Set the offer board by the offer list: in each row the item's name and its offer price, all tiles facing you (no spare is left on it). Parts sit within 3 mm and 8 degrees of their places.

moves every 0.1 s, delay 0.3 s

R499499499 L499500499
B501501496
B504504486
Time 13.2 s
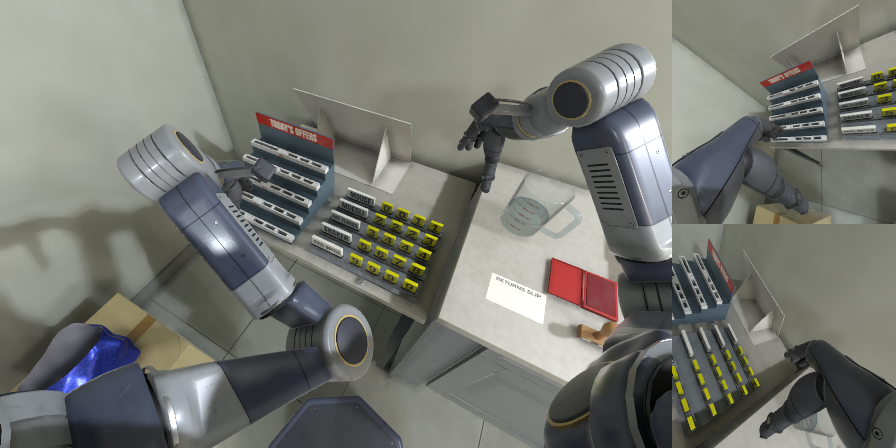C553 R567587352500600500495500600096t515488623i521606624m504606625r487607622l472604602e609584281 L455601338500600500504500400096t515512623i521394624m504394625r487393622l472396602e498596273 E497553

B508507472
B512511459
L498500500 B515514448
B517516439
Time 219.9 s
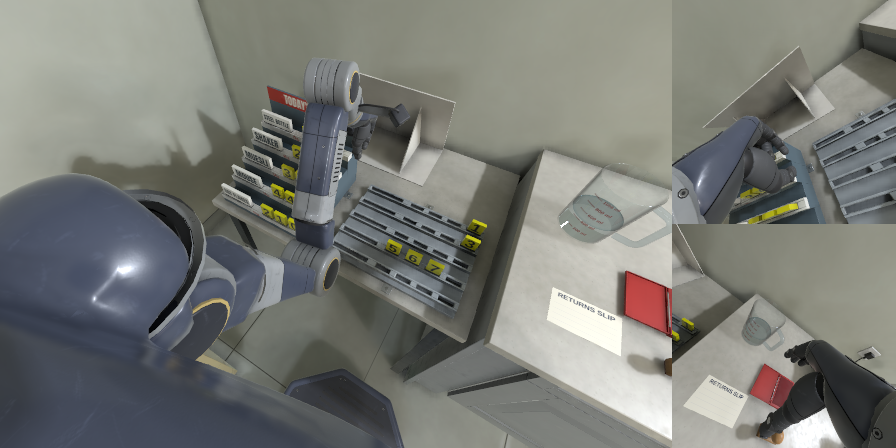C556 R636583286500600500553500585096t515488623i521606624m504606625r487607622l472604602e619582205 L517602367500600502456501410010t515471624i515436626m506456571r490459566l479461559e489614302 E532556

L523492451e514501483
L520492457m500500501e522498476
L517493463e530496466
L516494466e530494461
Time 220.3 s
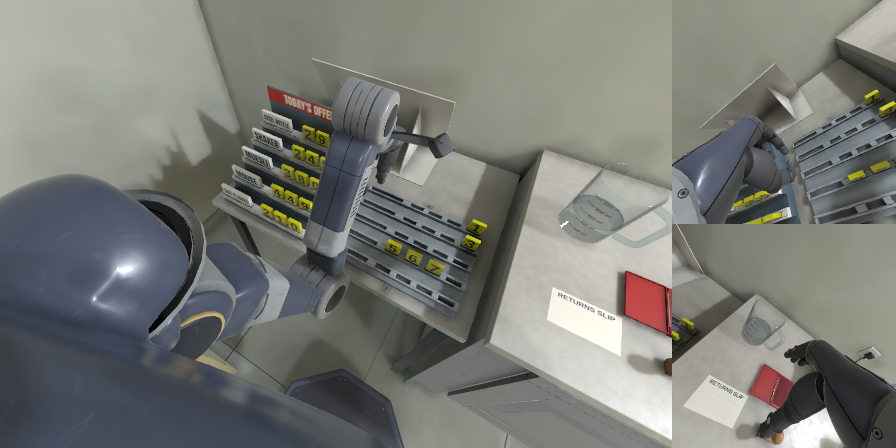C556 R636583286500600500553500585096t515488623i521606624m504606625r487607622l472604602e619582205 L528599345500600502456501410010t515471624i515436626m506457574r490459566l479461559e493616294 E532556

L514495470e523494465
L510496476e515495474
L504498486e507497486
hold
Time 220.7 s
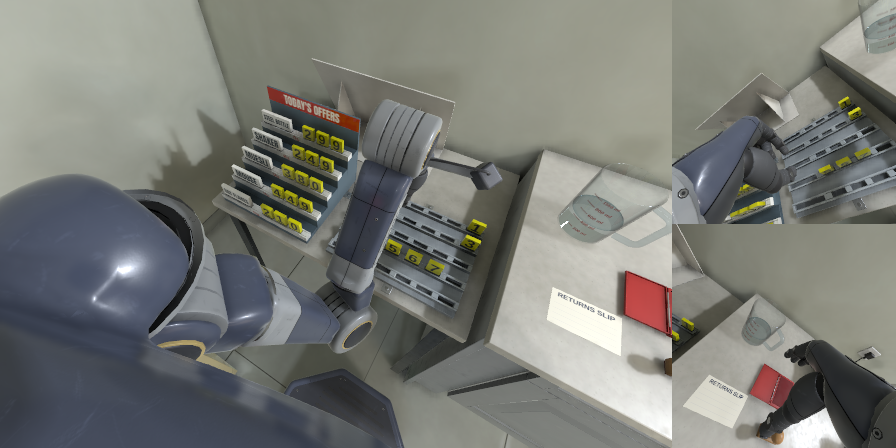C556 R636583286500600500553500585096t515488623i521606624m504606625r487607622l472604602e619582206 L535597331500600501456501410010t515471624i515436626m506457574r490459566l479461559e504614279 E532556

hold
hold
L499500500500501500500
hold
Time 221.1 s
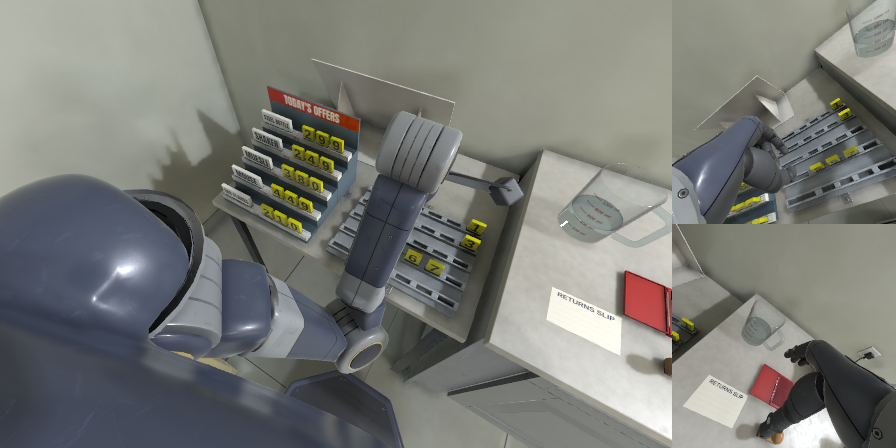C556 R636583286500600500553500585096t515488623i521606624m504606625r487607622l472604602e619582206 L537596327500600501456501410010t515471624i515436626m506457574r490459566l479461559e506613276 E532556

hold
hold
hold
hold
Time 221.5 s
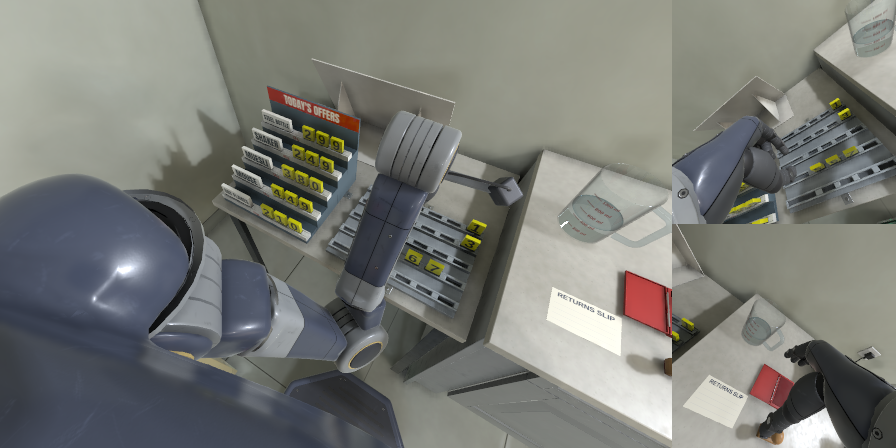C556 R636583286500600500553500585096t515488623i521606624m504606625r487607622l472604602e619582206 L537596327499600501455501411010t515471624i515436626m506457574r490459566l479461559e505613276 E532556

hold
hold
L498499499
hold
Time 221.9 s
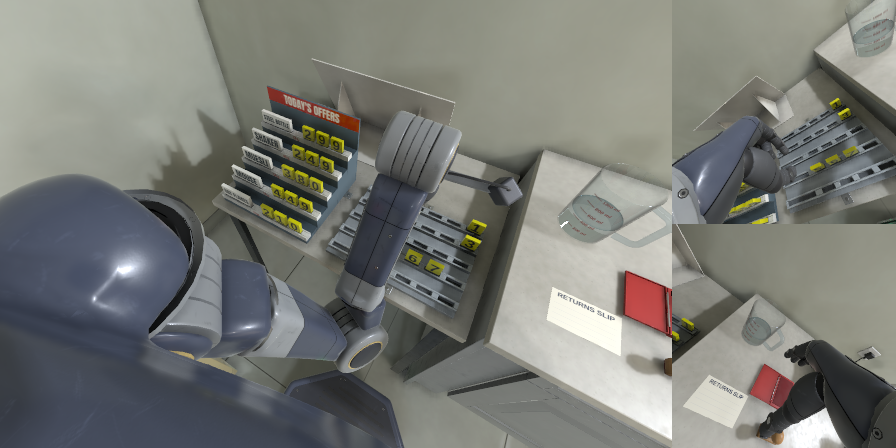C556 R636583286500600500553500585096t515488623i521606624m504606625r487607622l472604602e619582205 L537596327499600501455501411010t515471624i515436626m506457574r490459566l479461559e505613276 E532556

hold
hold
hold
hold
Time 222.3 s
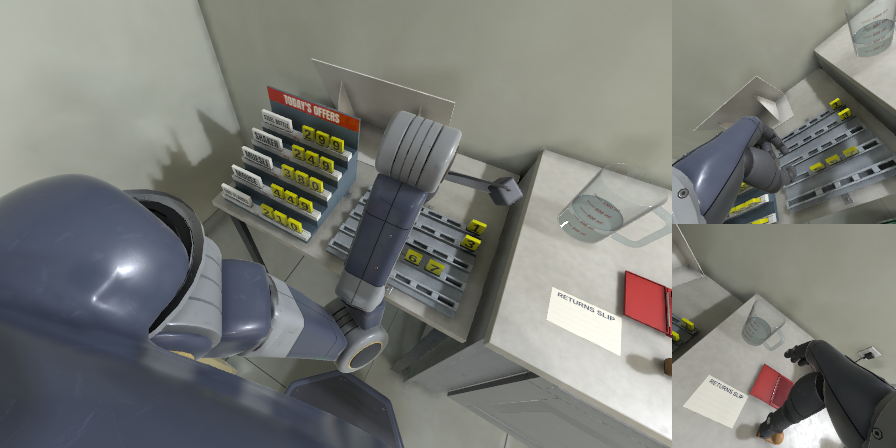C556 R636583286500600500553500585096t515488623i521606624m504606625r487607622l472604602e619582206 L537596327499600501455501411010t515471624i515436626m506457574r490459566l479461559e505613276 E532556

done
